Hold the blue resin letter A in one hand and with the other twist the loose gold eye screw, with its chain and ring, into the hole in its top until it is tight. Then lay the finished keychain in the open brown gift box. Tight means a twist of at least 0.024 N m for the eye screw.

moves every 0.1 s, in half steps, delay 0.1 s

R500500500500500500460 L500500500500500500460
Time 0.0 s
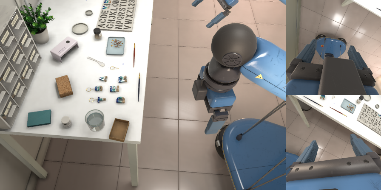C555 R563651452435576492452468581094e658613400 L546634333500600500488500599094e619601313

R492500494509492502460 L500502498499504502460
R478502485519480503460 L497506497499510504460
R463506476534464504500 L497512495498518507500
R451508469549448506460 L494520493494526510500
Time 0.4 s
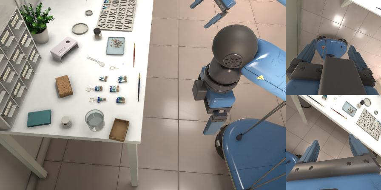C555 R560652450435576493444459572077e658613401 L545635332497600499493500600087e620601313

R448510465558442508465 L492526492491534515460
R451510467560440508500 L491530490487540515470
R453508468559440506500 L491532488485544516500
R456506472559440506500 L491530488485544516500
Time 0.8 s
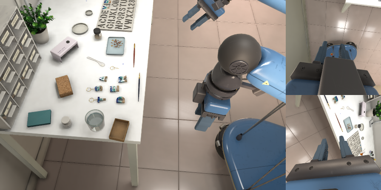C555 R549654442434575496426435518035e657613404 L544641330486599494520509598036e625604312

R458508473559440506500 L491530488485544514500
R459508475559440506500 L491528488482544513500
R461508477561442504500 L491528490481544513500
R463508476561442504500 L491528490480542511500
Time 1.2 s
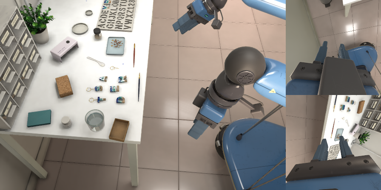C555 R539656437431573499435439455035e654613406 L541648328473596488550524583036e631607311

R464508478560442502500 L491528490480542511500
R464508478562442501500 L491528490478542510500
R464508480564444501500 L491526490475542508500
R466508480564444501500 L491524490475540508500
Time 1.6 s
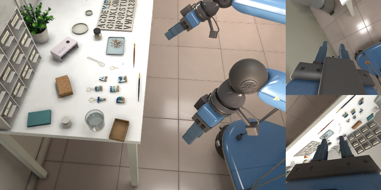C555 R531658432430571503467471410035e649613408 L539654326462591483571540558036e637609310

R466508480562444499500 L491524490475540508500
R469508481561444497500 L494524491473540507500
R467508483563444497500 L494524491470540505500
R467508483565444498500 L494522491470538505500
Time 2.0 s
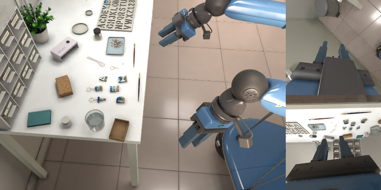C555 R523660427429570507509518402035e644613409 L537660323451585479581553524036e641610309

R469508483565446496500 L494522491470536503500
R469508481565446494500 L492522492470538503500
R467510483565446494500 L494522491469538501500
R468510485565446494500 L496520491467536502500
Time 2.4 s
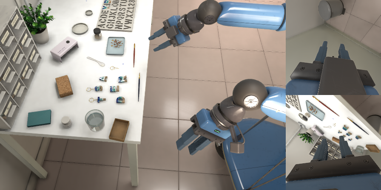C555 R516662424427568511546560434035e638613409 L536665322442578476582556487036e644611308

R469510483566446494500 L494520493466534502500
R469510483566448492500 L494520493465534500500
R467510483566448492500 L494516493465534498500
R468510485566448490500 L494516493465532498500
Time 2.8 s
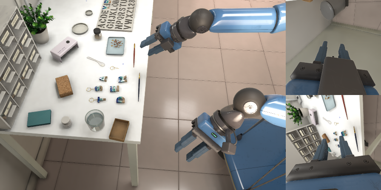C555 R508665420425565515566575501035e630611408 L534670320435570472572546448036e646611308

R468510485566448490500 L494518493465532498500
R468510485566450490500 L496516493464532496500
R467512483567450488500 L496516493464530496500
R465512484567450488500 L497516495462530497500
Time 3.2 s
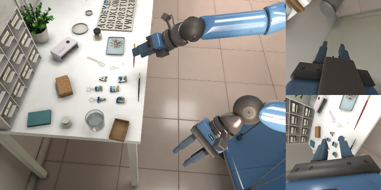C555 R501667417425563517561558554035e624610408 L533673318430564470559529425036e646611308

R463516484565450486500 L497514495464528496500
R461518483565450486500 L497510495468524496500
R458518481555458489500 L497508497474518496500
R458518481541468490500 L498506499483512498500
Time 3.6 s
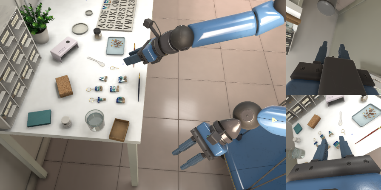C555 R493671413424562520537515592035e613606406 L533676317425559468543506410036e645611308

R470514487523480494500 L500502498491506498500
R488506495
hold
R502498500500500500500 L502500500
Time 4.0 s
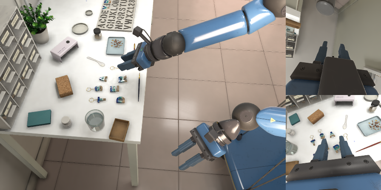C555 R487673411424561520525500597035e603600404 L532677317425558468539500408036e645611308

hold
hold
hold
L500498500
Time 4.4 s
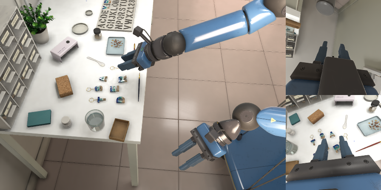C555 R488673411424561520525500597035e603600404 L532677317425558468539500408036e645611308

Re502508500
R500498502
Re508516500 Le506512499
R500498500e510520500 Le506516499
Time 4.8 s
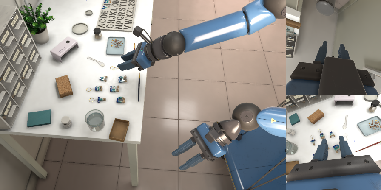C555 R488673411424561520525500597035e604601404 L532677317425558468539500408036e645612308

Re510524500 Le508520498
Re510524500 Le506520499
R500498500e510526500 Le508522498
Re511528501 L500498500e507524496
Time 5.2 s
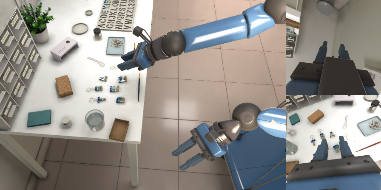C555 R487673411424562520525500597035e606606404 L532677317425558468539500408036e646616308

Re511530501 Le507526496
Re510532500 Le507528496
Re510534500 Le507530496
Re510536500 Le507532496
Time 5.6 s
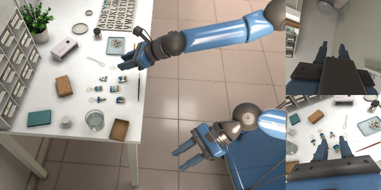C555 R487673411424562520525500597035e609615405 L532677317425558468539500408036e649623307

Re508538500 Le508534498
R500498500e508540500 L500498500e508536498
Re506540501 Le506538499
Re506540501 Le506538499
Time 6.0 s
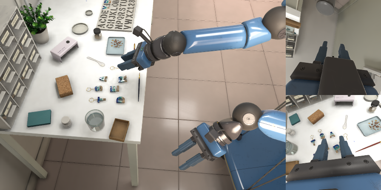C555 R488673411424562520525500597035e610621405 L532677317425558468539500408036e650629306

Re504542501 Le504540499
Re504542499 Le504542499
Re502542500 Le502542500
Re502542500 Le500540500
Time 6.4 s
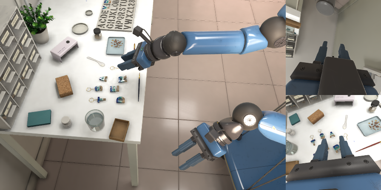C555 R488673411424562520525500597035e612630405 L532677317425558468539500408036e651638306

Re500540500 Le500540500
Re498540500 Le498540500
Re498540499 Le498540500
Re496538499 Le496540501
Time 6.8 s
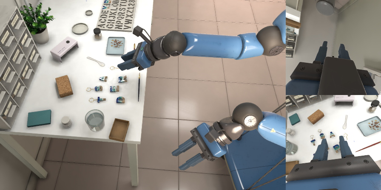C555 R488673411424562520525500597035e612639405 L532677317425558468539500408036e651647306

Re496538499 Le496538501
Re494538499 Le494538501
Re494538499 Le495540503
Re494538499 Le493540504
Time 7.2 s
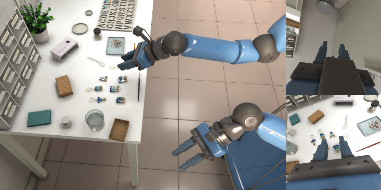C555 R487673411424562520525500597035e611648405 L532677317425558468539500408036e650656306

Re492536500 Le493540504
Re491536498 Le491538504
Re489536499 Le491538504
Re489536499 Le489538505
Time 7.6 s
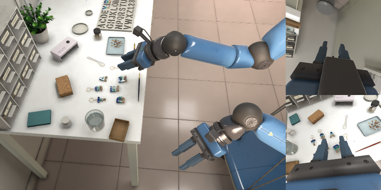C555 R488673411424562520525500597035e610656405 L532677317425558468539500408036e648664307

Re487534499 Le489538505
Re487534499 Le487538505
Re487534499 Le487538505
Re485534499 Le485538506
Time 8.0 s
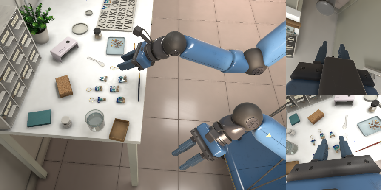C555 R487673411424562520525500597035e607664404 L532677317425558468539500408036e645673308

Re485534499 Le485538506
Re485532498 Le483536506
Re485530498 Le483534506
Re485530498 L500500500e483534506
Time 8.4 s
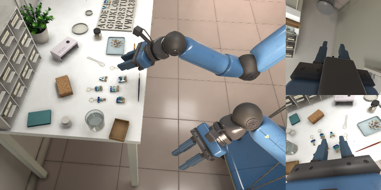C555 R487673411424561520525500597035e604671404 L532676317425558468539500408036e642681309

Re483530498 Le481534507
R500500500e483530498 Le480534509
Re483528498 Le480534509
Re483528498 Le480532509
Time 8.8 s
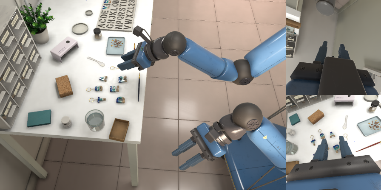C555 R487673411424561520525500597035e601678404 L532677317425558468539500408036e637688311

Re483522498 L500500500e483528506
Re487518499 Le485522506
Re487516499 Le487520505
Re489516499 Le487518505
